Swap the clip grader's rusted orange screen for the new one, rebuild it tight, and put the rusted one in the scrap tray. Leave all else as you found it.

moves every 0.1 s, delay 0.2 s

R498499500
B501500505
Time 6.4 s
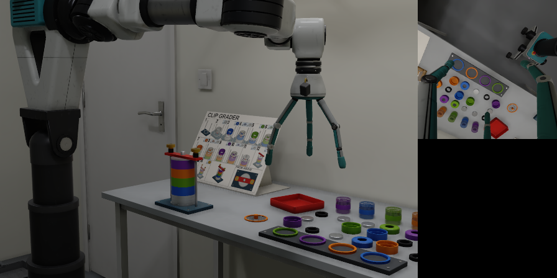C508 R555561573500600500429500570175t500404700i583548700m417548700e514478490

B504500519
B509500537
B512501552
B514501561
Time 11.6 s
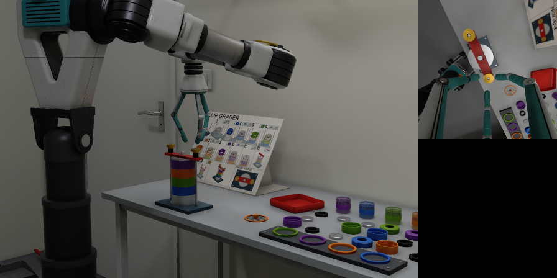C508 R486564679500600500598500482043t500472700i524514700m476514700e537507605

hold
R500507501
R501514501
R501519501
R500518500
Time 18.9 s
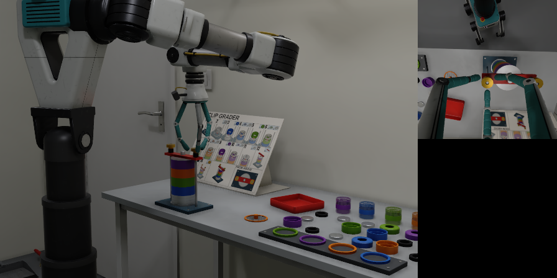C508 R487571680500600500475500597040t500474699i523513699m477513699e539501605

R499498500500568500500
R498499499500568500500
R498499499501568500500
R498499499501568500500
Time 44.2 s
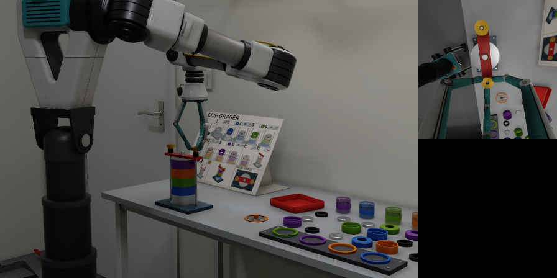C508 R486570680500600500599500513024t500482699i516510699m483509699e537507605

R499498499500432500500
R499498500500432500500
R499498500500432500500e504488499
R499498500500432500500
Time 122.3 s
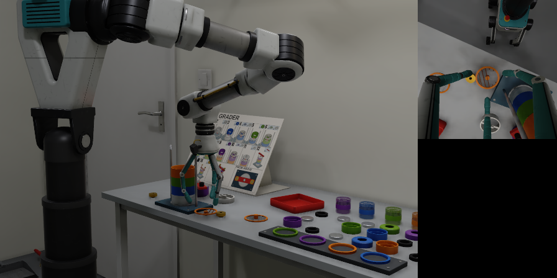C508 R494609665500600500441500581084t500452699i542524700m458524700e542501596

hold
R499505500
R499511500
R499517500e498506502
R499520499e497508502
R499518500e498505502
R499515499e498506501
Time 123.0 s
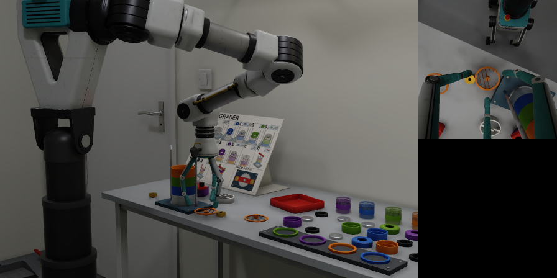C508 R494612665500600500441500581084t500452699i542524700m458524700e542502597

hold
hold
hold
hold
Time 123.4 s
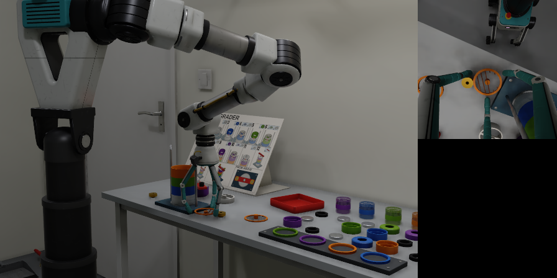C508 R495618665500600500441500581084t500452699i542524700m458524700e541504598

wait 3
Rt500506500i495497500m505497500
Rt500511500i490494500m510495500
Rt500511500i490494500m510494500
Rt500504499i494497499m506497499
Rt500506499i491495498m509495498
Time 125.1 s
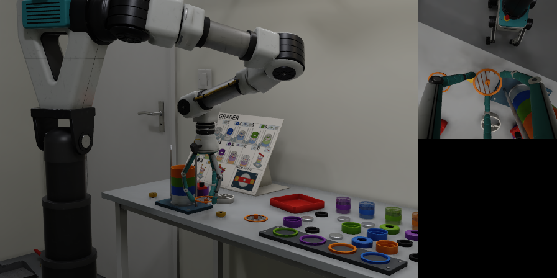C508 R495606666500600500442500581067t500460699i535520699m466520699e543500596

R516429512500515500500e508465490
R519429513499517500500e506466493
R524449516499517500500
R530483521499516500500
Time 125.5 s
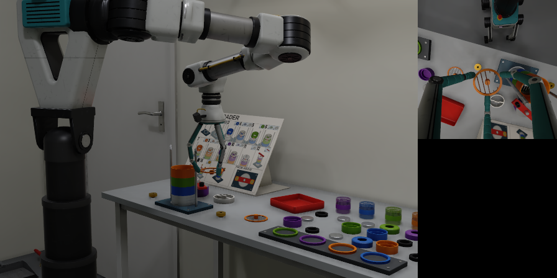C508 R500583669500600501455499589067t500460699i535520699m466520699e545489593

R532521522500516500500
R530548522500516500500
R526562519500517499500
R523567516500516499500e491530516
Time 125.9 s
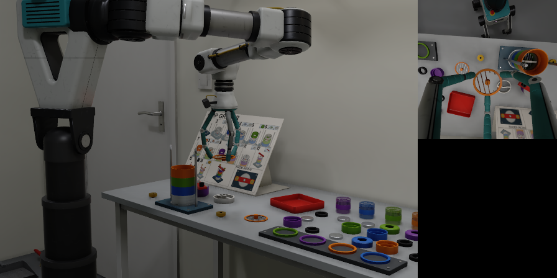C508 R510579676499600500474500596067t500460699i535520699m466520699e546485594

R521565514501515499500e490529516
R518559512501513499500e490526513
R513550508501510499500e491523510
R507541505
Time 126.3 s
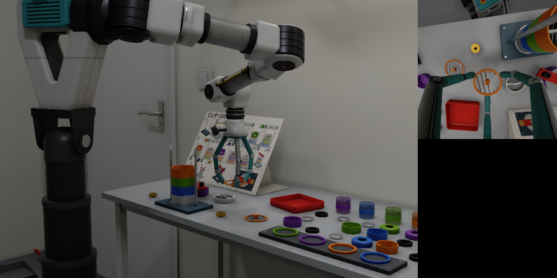C508 R519602682500600499492501600067t500460699i535520699m466520699e543494599

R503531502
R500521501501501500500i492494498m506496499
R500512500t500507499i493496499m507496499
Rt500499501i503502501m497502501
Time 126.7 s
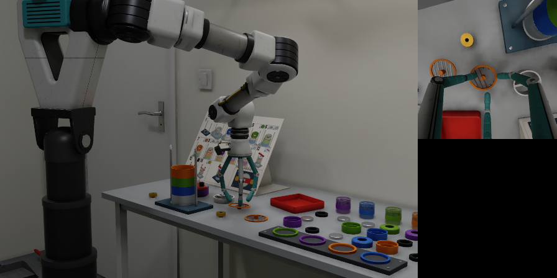C508 R522616684500600499499501600053t500466699i528516699m472516698e540502603

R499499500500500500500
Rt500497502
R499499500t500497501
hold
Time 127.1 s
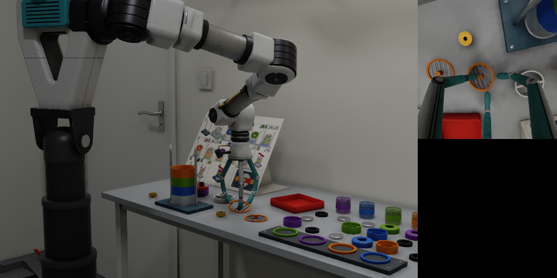C508 R522617684500600500500500600056t500466699i529517699m471517699e539503604

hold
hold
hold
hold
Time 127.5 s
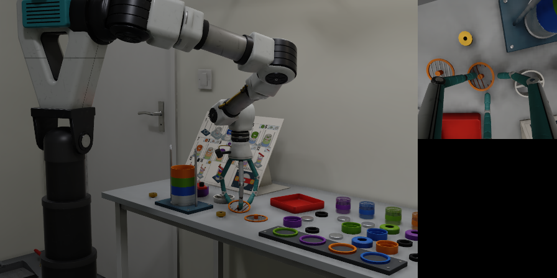C508 R522617684500600499500500600058t500464700i530517699m470518699e539503604

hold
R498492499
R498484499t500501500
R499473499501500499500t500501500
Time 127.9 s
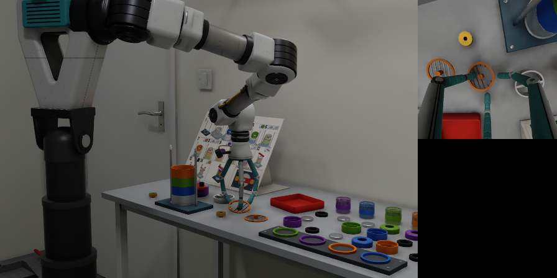C508 R522617684500600500500500600058t500464700i530517699m470518699e539503604

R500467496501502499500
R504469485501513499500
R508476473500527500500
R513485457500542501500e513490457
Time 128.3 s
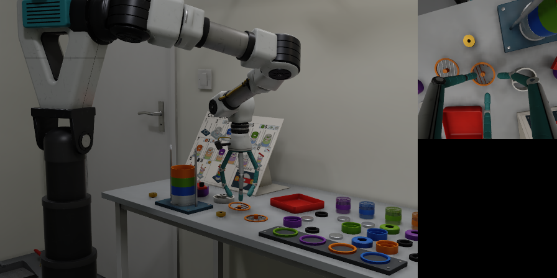C508 R522609683500600501501499600057t500464700i530517699m470518699e541500601

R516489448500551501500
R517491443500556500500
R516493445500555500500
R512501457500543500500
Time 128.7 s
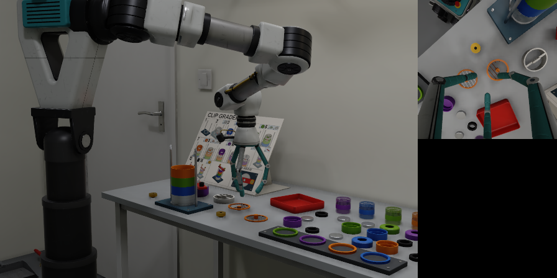C508 R527604669500600501548499588057t500464700i530517699m470518699e545496588

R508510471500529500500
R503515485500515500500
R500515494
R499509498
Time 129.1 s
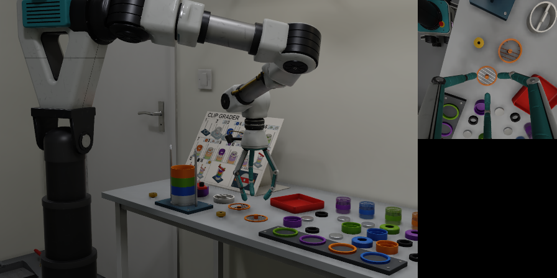C508 R532605655500600501583499556057t500464700i530517699m470518699e547495572

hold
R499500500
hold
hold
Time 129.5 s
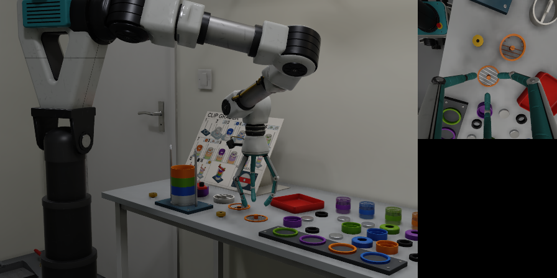C508 R532608654500600501585499553057t500464700i530517699m470518699e546497572

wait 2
R500504501t500506500i496497501m504497501
R501510502499500500500t500512500i491495501m509495501
R501517501t500513500i490494500m510494500e499505508
R500521500t500511500i490494500m510494500e498507508
R500520499t500505499i493496498m507496498e498507506
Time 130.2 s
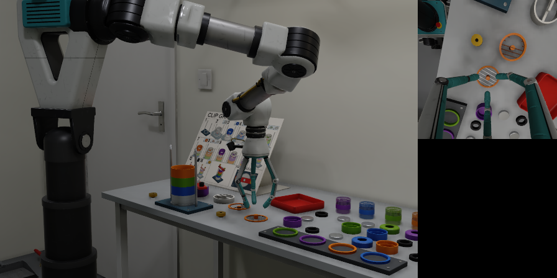C508 R532611655500600500585500553042t500474700i524514700m476514700e546498573

R499516499t500502500i498499500m501499500
R499509499t500503499i497498499m502499499
Rt500508497i491495497m509495497
Rt500501500i498499500m501499500
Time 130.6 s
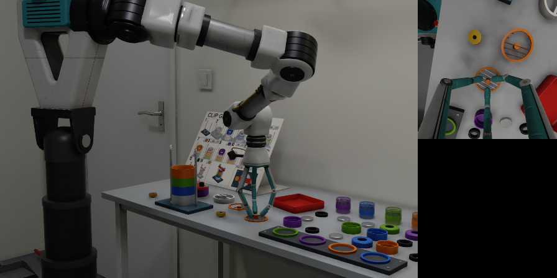C508 R533618655500600499585500553026t500481699i516509699m483510699e546500575

Rt500497501i503502501
Ri505503502
hold
hold
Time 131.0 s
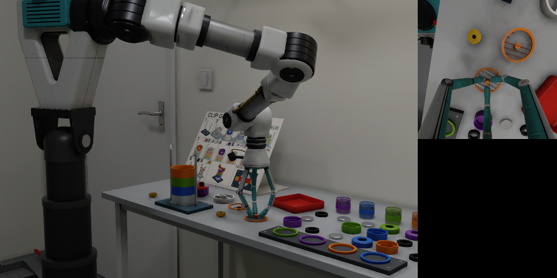C508 R533618655500600500585500553022t500483699i515508699m485508699e546500576

Rt500502500i498499500m501500500
R498499500t500504500i496498500m503498500
hold
Rt500504500i496498500m503498500
Rt500504500i496498500m503498500
Rt500504500i496498500m503499500
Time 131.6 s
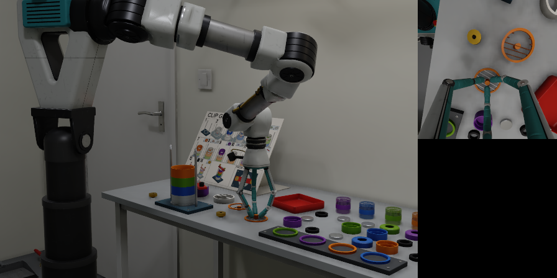C508 R533618655500600500585500553016t500486699i512507699m487507699e546501576

Rt500504500i496498500m503499500
Rt500501500i498499499m501500500
Rt500504498i493496497m507496497
Rt500505497i491495496m509495496
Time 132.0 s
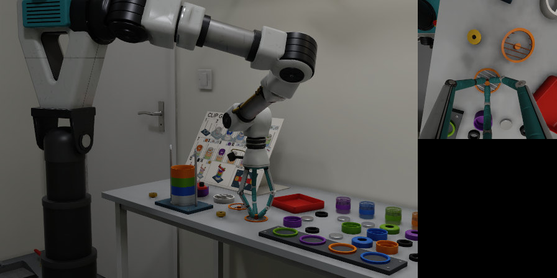C508 R533618655500600500585500553010t500489699i509506700m489506699e546501576

R499497500t500506498i491495497m509495497
R499491500
R498481500
R493467503
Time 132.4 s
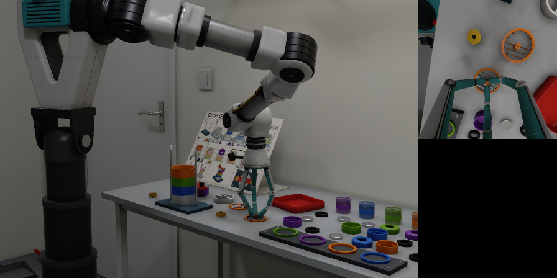C508 R533618655500600500585500553009t500490699i508505699m490506699e546501576

R486454507500499501500m508495497
R477444513500497501500
R471437518500496500500e504480507
R467435520500496500500e503480513
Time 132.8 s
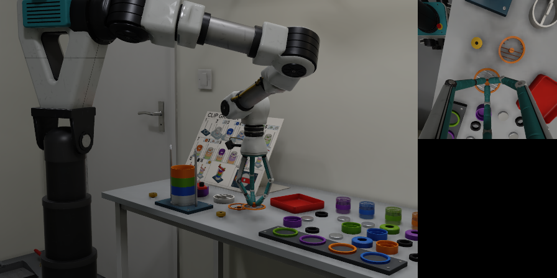C508 R530607656500600500584500554008t500490699i508505699m490506699e546497574

R466433521500496500500e503478516
R465433521500496500500
R465434521499496500500
R463436522499495500500
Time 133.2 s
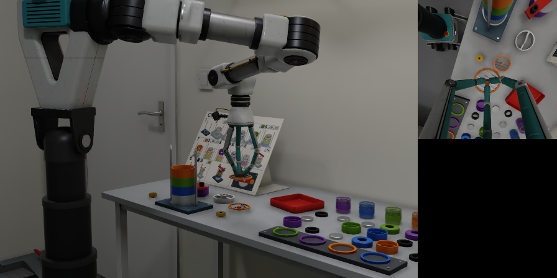C508 R521588662500600501582500557008t500490699i508505699m489506699e547491578

R459440524499495500500
R452449529500495500500
R446460533500495500500e489487550
R440475537500496500500e483490559
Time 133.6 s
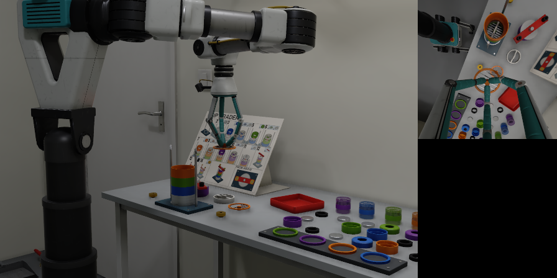C508 R507563671500600500578500562008t500490699i508505699m489506699e547484587

R438488539500496500500
R443503535500496500500
R453513528500497501500
R468525518500498501500
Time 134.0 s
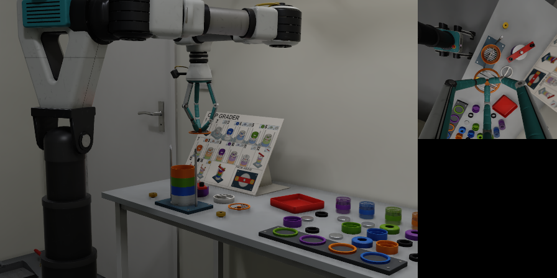C508 R487556684500600500575500566008t500490699i508505699m489506699e542481608

R480534511
R490540504
R495541502e497521500
R498541499e498519498
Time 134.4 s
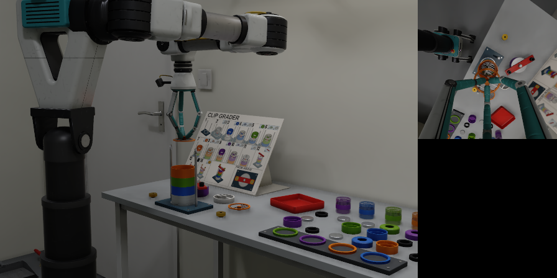C508 R477563690500600499573501568008t500490699i508505699m489506699e535486620

R498537499
R499530499
R499521499
hold
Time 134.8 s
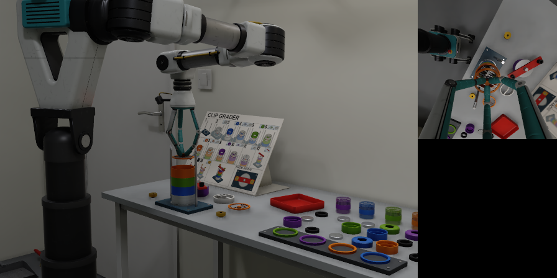C508 R476578691499600500573501568008t500490699i508505699m489506699e534492621

R498504500
hold
hold
hold
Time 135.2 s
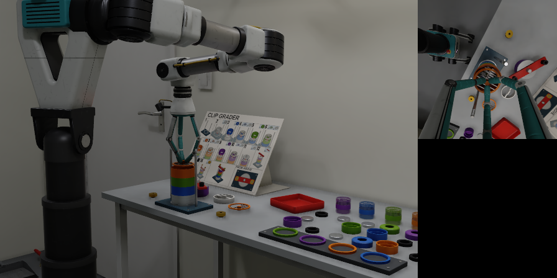C508 R476583691499600500573501568008t500490699i508505699m489506699e533495621

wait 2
R499504499
R498511499500500499500
R498517499
R498518500
R498517500
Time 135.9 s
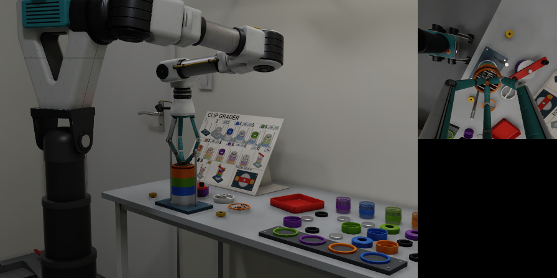C508 R476584691500600500573500568008t500490699i508505699m489506699e533496621

R498514499
hold
R499503499
hold
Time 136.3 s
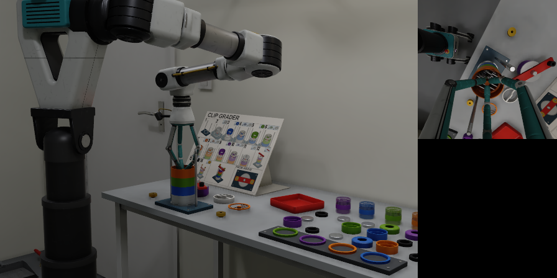C508 R476591691500600500573500568008t500490699i508505699m489506699e532500621

hold
hold
R499499500500499500500t500503499i496498498m504497498
R499499500500497500500t500499500i500500501m501500500
Ri501500500m499501500
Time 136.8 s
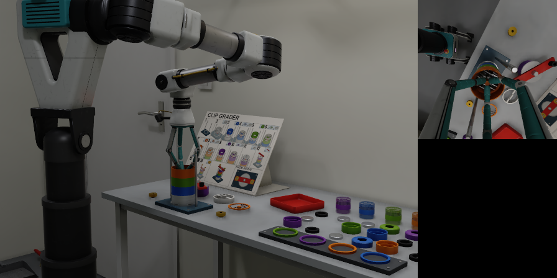C508 R476592691500600500573500568008t500490699i508505699m489506699e532500621

R498498500500497500500t500498500i501501500m499501500
R498492499500500500500i501501499m499501500
R498484499500502500500
R499474500500503500500e505484499
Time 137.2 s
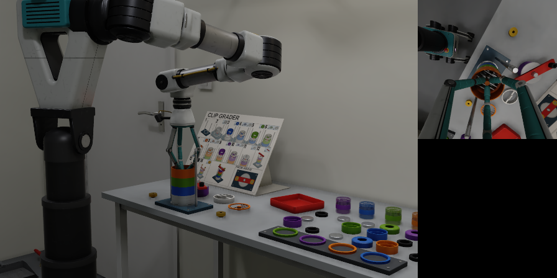C508 R476592691500600500572500570011t500488699i509506700m488506699e532500621

R502468501t500499500i502501500e506482498
R515469508e507481496
R530478514e507487493
R546493522e506491493
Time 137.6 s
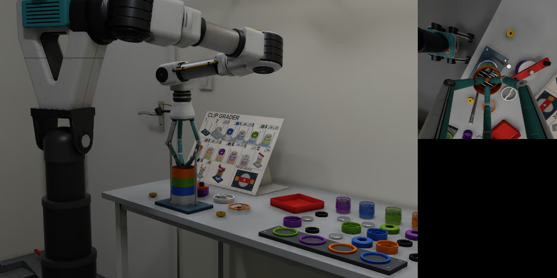C508 R476586691500600500573500569013t500487699i510506699m488507699e533496621

R553508525
R554524526
R550536524
R544543521501500499500t500499500
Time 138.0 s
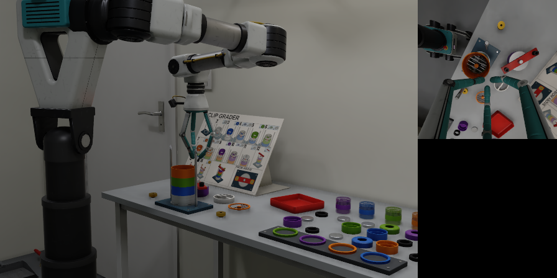C508 R489581697500600500573500568015t500486699i512507699m488507699e535493619

R538545518
R527541513
R517536508e491515507
R508528504
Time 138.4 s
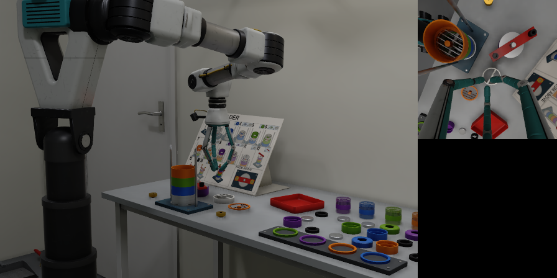C508 R506594705499600500573501568016t500486699i512507699m488507699e533498620

R502520502
R500511500
hold
hold
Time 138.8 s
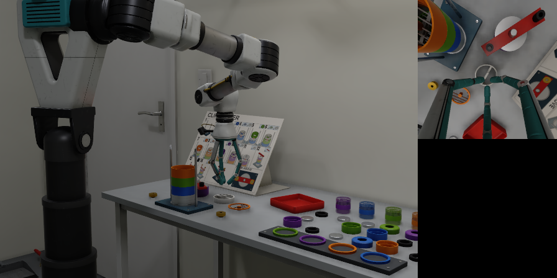C508 R511605708500600500573500568016t500485699i512507699m488507699e530503622

hold
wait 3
R498504499500499500500t500496500i504502500m496503500
R498511498499498500500
R498519498
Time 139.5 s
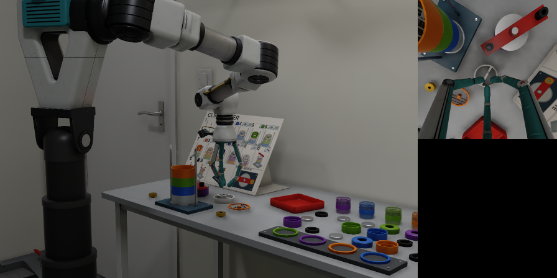C508 R511607708500600500573500568016t500485699i512507699m488507699e530504622

R498522499
R498521500i501500500
R498516499
R499509499
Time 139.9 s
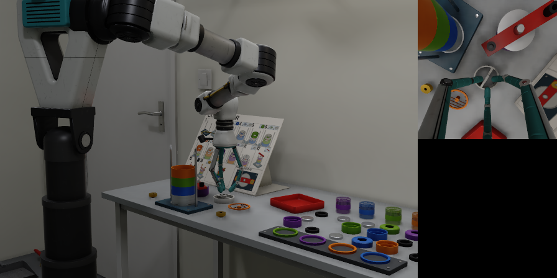C508 R510612707500600499572500570024t500481699i516509699m484510699e528506623

hold
hold
hold
hold
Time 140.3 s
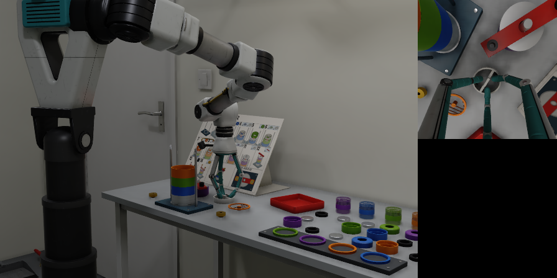C508 R510617707500600499572500569025t500481699i516509699m484510699e527509624

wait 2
Rt500504500i496498500m504498500
hold
Rt500504500i496498500m504498500
Rt500504500i496498500m504497500
Rt500504500i496498500
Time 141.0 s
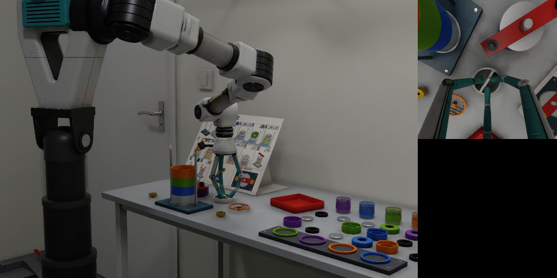C508 R510617707500600500572500570017t500485699i513507699m487508699e527509624

Rt500504500i496498500m504498500
Rt500504500i496498500m504498500
Rt500499500i500499500m504497500
Ri501500500m504497500
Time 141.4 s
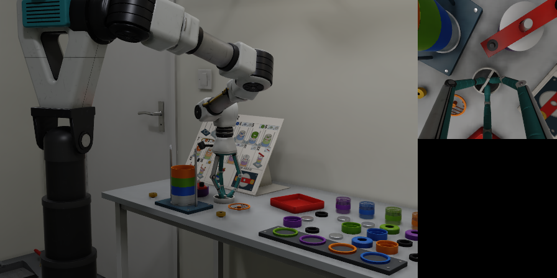C508 R510617707500600500572500570009t500489699i509506700m491506700e527509624

Rm505496500
Rt500504499i496498499m502498499
Rt500508498i492495497m505496497
R498495500
